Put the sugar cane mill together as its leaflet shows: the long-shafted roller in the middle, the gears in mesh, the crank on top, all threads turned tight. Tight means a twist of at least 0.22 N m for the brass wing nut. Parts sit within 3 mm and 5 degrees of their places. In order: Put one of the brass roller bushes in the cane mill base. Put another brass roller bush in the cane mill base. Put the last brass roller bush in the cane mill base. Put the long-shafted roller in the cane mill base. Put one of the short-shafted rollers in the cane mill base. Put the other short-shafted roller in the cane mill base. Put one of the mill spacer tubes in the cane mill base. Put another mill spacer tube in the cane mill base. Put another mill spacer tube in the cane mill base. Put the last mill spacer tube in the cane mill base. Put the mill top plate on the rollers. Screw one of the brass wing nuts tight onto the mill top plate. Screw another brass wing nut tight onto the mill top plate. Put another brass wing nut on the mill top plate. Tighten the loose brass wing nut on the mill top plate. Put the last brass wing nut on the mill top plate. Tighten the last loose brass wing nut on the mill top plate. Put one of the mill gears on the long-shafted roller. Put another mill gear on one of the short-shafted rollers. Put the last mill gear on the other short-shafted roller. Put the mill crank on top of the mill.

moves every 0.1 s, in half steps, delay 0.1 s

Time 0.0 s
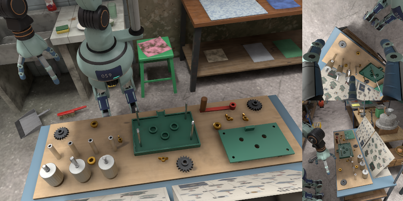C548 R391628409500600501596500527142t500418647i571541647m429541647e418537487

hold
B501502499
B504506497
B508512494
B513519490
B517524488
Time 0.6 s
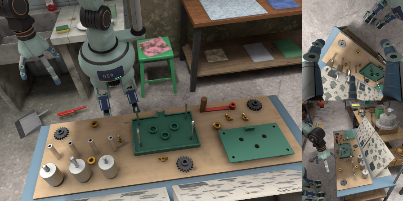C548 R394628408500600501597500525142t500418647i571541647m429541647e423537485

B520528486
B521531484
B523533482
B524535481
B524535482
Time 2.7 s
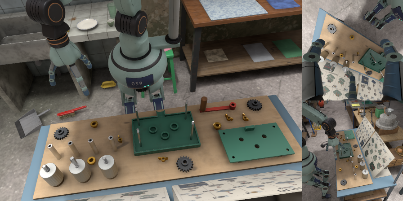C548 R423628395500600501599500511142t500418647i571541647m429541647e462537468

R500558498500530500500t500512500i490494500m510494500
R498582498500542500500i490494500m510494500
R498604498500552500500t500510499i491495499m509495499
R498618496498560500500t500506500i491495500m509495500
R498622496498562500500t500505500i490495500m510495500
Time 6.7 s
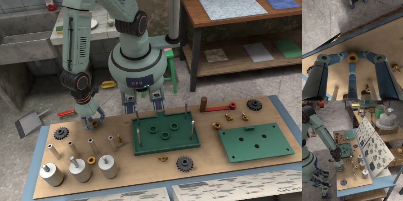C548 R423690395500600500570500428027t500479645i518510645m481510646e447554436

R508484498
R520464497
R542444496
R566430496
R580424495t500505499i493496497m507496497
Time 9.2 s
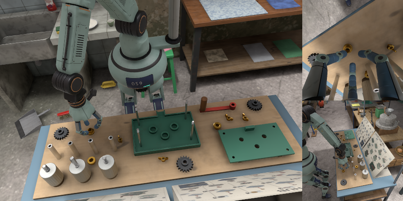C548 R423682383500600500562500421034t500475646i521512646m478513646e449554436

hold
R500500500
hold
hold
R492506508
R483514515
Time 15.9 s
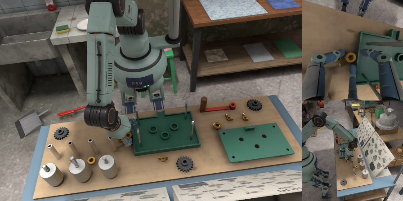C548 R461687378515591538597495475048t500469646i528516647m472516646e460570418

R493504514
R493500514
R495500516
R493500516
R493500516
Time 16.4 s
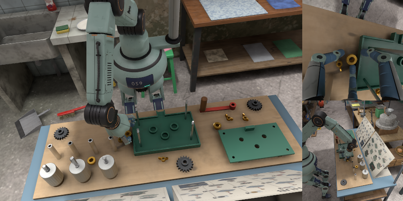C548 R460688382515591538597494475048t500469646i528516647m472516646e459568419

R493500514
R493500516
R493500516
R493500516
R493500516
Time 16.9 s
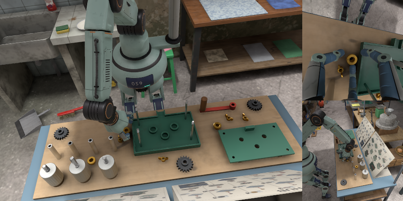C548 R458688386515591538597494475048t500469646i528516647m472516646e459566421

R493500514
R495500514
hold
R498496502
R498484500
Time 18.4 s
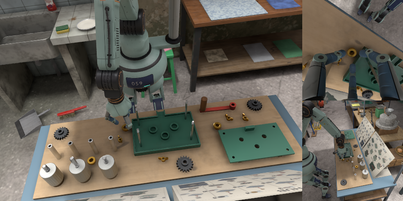C548 R457682388500600504599499516038t500473646i523513646m477514646e464550439

R500504500t500499501i502501501m499501501
hold
Ri503502501
Rt500499500
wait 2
R500516500
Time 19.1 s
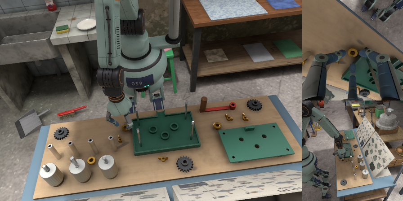C548 R457683388500600500598500518040t500472647i525514647m476514646e464550440

R502532500498498502500
R502536498
R500530500500500500500
R500518500
hold
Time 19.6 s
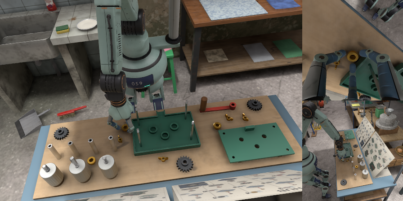C548 R458690388500600500598500519040t500472647i525514647m476514646e464553434

hold
Rt500506500i494497500m505497500
Rt500502499i497499499m502499499
Rt500506498i492495497m507495497
Rt500505500i495497500m504498500
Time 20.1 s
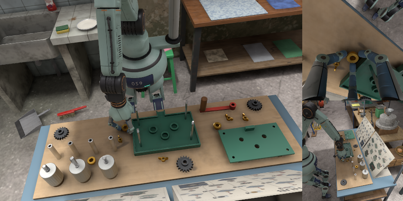C548 R458690388500600500598500519032t500475646i521512646m479512646e464553434

Rt500503501i497498501m502499501
Rt500499500i499500500m500500501
Rt500504497i493496496m507496496
Rt500509495i488493493m512493493
Rt500507497i491495495m509495495
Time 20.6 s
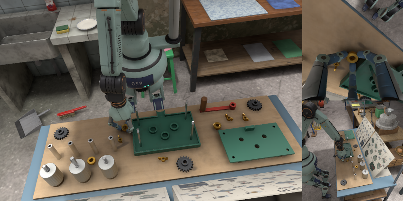C548 R458690388500600500598500519027t500477645i518510646m482510645e464553434

hold
Rt500507498
Rt500507497i491495495m508495496
Ri490495496m509495496
R500496500t500508497m509494496
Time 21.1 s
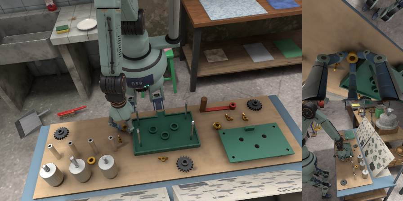C548 R458690388500600500598500519027t500478645i518510645m482510645e464553434

R502480500i490495496
R504460500i489494495m510494495
R510436501500502500500
R516414499t500509496i488494494m511493494
R522398497500502500500t500510496i487493493m512493494
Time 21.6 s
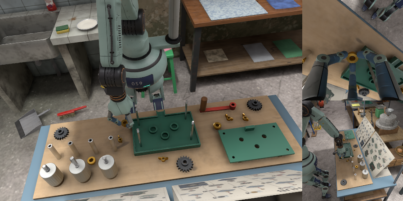C548 R460677388500600500598500518026t500478645i518510645m482510645e465547444

R526392495500502500500
R532400496502504500500
R540414492502504498500
R544444492500506498500
R542472492
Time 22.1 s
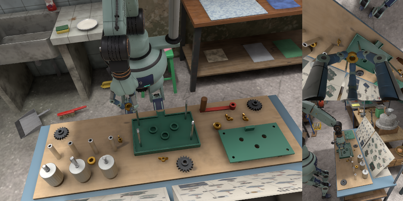C548 R469653386500600499599500514026t500478645i518510645m482510645e468540458

R532492494502504500500
R522504495
R530522494500504500500
R542540492500504498500
R546568493500504498500
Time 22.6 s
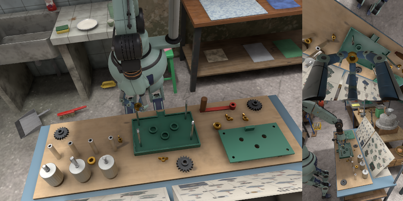C548 R478656385499600500599500511026t500478645i518510645m482510645e471542454

R544590492500506500500
R534596494
R524586495498502498500
R516564499498502498500
R510540501
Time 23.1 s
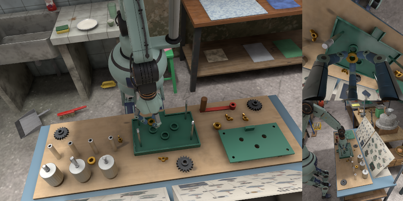C548 R487679383500600500600500507026t500478645i518510645m482510645e476550440

R504518500
hold
R500500500
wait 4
R498502500i487494494m512492494
R498506500
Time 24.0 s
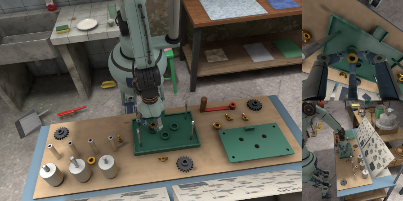C548 R488681383500600500600500507026t500478645i518510645m482510645e476551438

R498508500
R498508500
R498510500
R500510500
R500510500
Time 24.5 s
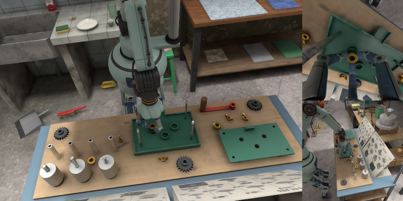C548 R487684383500600500600500507026t500478645i517510645m482510645e476553436

R500508500
R500508500
R500510500
R500510500
R500510500
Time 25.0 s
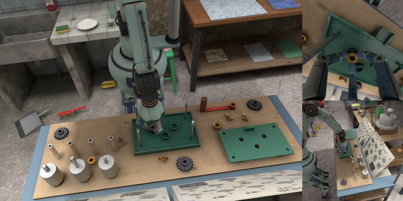C548 R487686383500600500600500507026t500478645i518510645m482510645e477554435

R500508500
R500500500
Ri488493494
hold
hold
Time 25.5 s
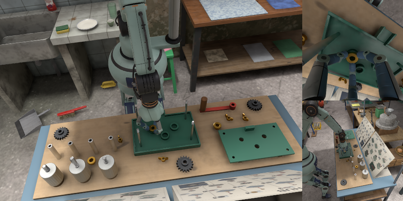C548 R487687383500600500600500507026t500478645i518510645m482510645e477554434

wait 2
R500500500t500509496i489493495m511494495
Rt500504498i495497498m505497498
R500498500t500499500i500501500m499500500
Rt500497500i502501500m498501500
R500498500m498501500
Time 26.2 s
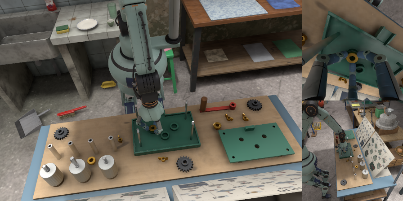C548 R487686383500600500600500507030t500476646i519511646m480511645e477554435

R500496500
hold
R500494500i501501500
R504480500500504500500t500499501i502502501m498501501
R514464501500508500500t500498501i503502501m498502501
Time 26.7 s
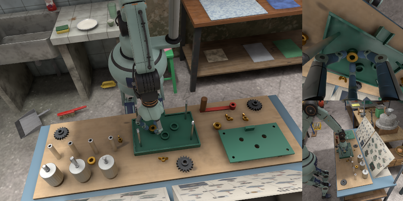C548 R487684383500600500600500506033t500475645i520512645m479511645e476553436

R538450502500520500500m498502501
R564440504500536500500i502501501
R584434505500548500500m499501500
R596432505502556498500
R596442505502556498500i501500500
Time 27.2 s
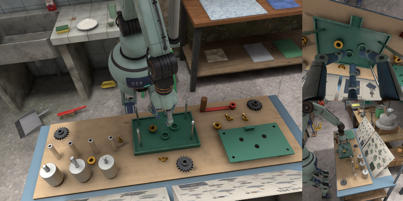C548 R506668384499600500595500470038t500473646i523514647m477513646e481547445

R584456505500548498500t500498501i502501500m498501501
R564470504500536498500
R542482502502526498500t500499500
R532490502502520498500
R536494502500520500500
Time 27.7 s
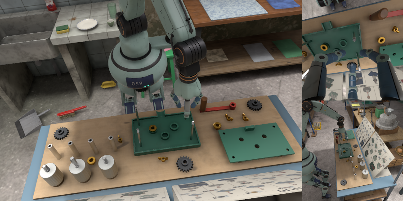C548 R521660385500600500581500441041t500472647i525515647m475514647e486547447

R558502503500532500500
R580516504500546498500
R594544505500554498500
R590570505500552498500
R580582502500546498500
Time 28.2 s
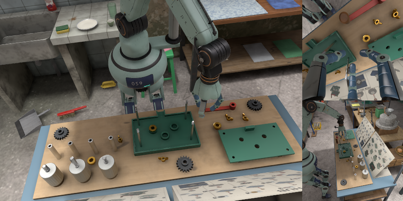C548 R542669386499600500551500414041t500472646i525515647m475514647e498555441

R564578502500538498500
R546562503500528498500
R528542504500516498500
R514520501498508498500
hold
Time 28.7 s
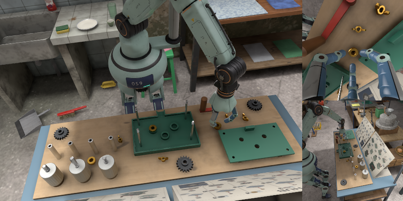C548 R554683387500600500530500405041t500472646i525515647m475514647e507564436

R500500500500500500500
hold
hold
R498516498
R496532496
R496534496
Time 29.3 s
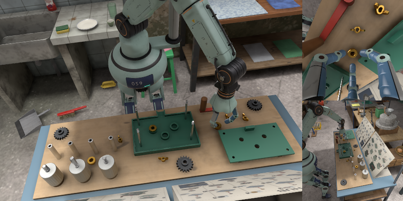C548 R553685386500600500530500405041t500472646i525515647m475514647e508566434

R498530498
R500518500
hold
R500500500
Rt500506500i494497500m506496500
Rt500502500i498499499m503498499
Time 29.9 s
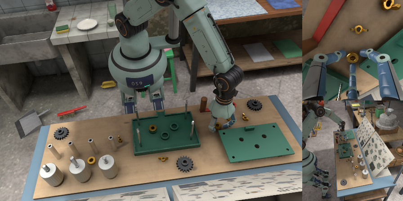C548 R553690386500600500530500405041t500472646i525515647m475514647e509568433

Rt500505498i492495497m508495497
Rt500505500i495497500m505497500
Rt500504501i497498501
Rt500499500i501500500m500501500
Rt500503498i494497497m507497496
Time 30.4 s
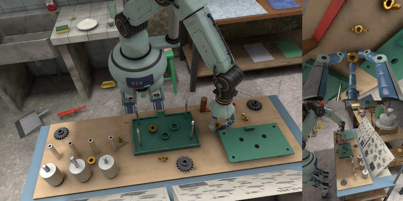C548 R553690386500600500530500405029t500477647i520511647m481511647e509568433

Rt500508495i488493493m513493492
Rt500511495i485492492m515491492
Rm513492493
hold
Ri487493494
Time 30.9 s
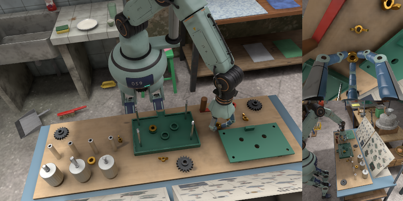C548 R553690386500600500530500405026t500478645i518510645m483510645e509568433

hold
R498496500
R492480500
R482460501500498500500
R462438500500494500500
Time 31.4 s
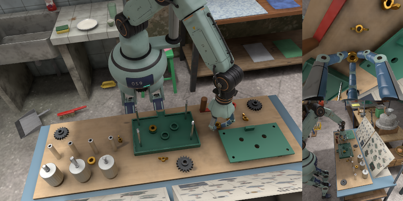C548 R552687386500600500530500405026t500478645i518510645m483510645e507565434

R444422499500492500500
R430414500500490500500
R428418500500490500500
R438432499500492502500
R456452500502494502500
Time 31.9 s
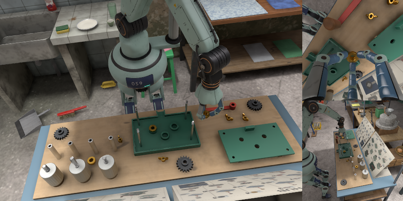C548 R536666386501600499538499407026t500478645i518510645m483510645e492551444

R474470499502496502500
R478480499500496502500
R466482500500496500500
R448486499500492500500
R432520498500490502500
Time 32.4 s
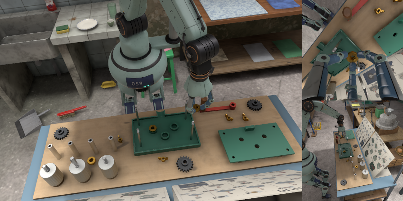C548 R526659386500600500542500409026t500478645i518510645m483510645e486547448

R428562498500490502500
R440586499500492500500
R456586500500494500500
R470568500
R482542501500498502500
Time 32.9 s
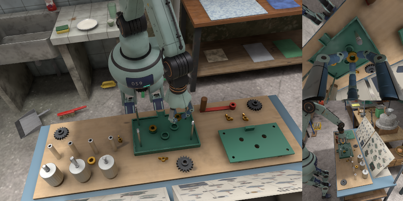C548 R510677386500600500549500413026t500478645i518510645m483510645e485552440

R492520502
R498506500
hold
hold
Ri486493493m512492494
hold
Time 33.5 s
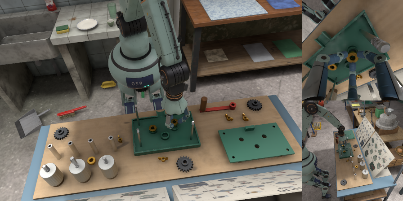C548 R509681386499600500549500413026t500478645i518510645m483510645e485553438

hold
R500502500
R500506500
R500510500
R500512498
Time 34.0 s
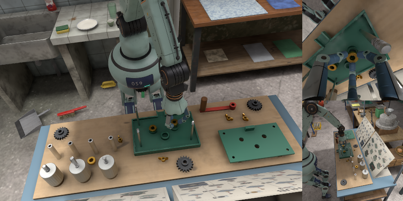C548 R509682386499600500549500413026t500478645i518510645m482509645e486553438

R500512498
R500510500
R500510500
R500510500
R500512500
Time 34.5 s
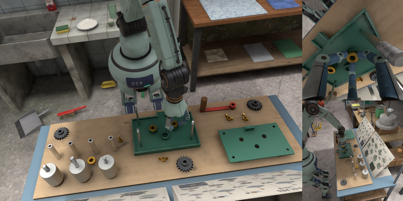C548 R509685385499600500549500413026t500478645i518510645m482509645e486555436

R500512500
R500508500
R500504500
R500500500i488493494m513493494
hold
hold
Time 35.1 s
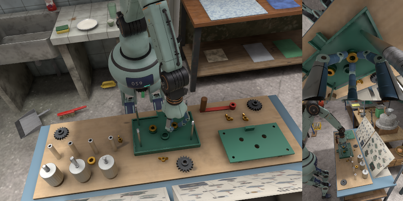C548 R509687385499600500549500413026t500478645i518510645m482509645e487556435

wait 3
Rt500506498i493495497m508496497
R500498500t500501500i499499500m501499500
Rt500498500i501501500m499501500
R500498500t500497500i502501500m498501500
hold
R500498500
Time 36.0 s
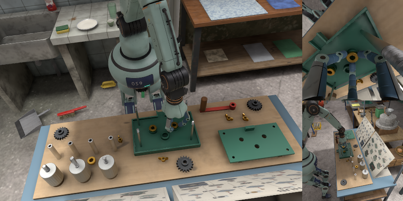C548 R509686385499600500549500413031t500475646i520512645m480511646e486555435

R500498500i501501500m498501500
R498494500t500499500i502501500m497502500
R496480498t500499501i503502501
R492464496500504498500t500498501m498502501
R475452489500512498500i502501501
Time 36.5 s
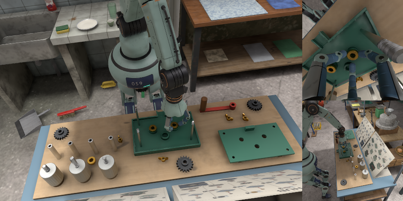C548 R508682385500600500548500412036t500474646i523513646m477513646e485553438

R453444481500520500500
R437430472500526500500m499501500
R428422468500530500500
R422422466500532502500
R418428463502534502500
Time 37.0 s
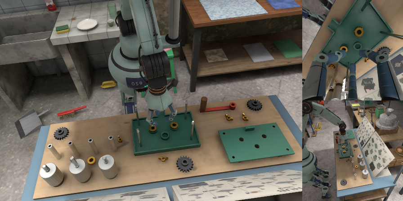C548 R491663378500600499525499403039t500473647i523513646m476514647e475546445

R408446459502540500500
R398466454500544500500t500498500i502501500m498501500
R395490452500544502500
R393508452500544502500
R395520452500544502500
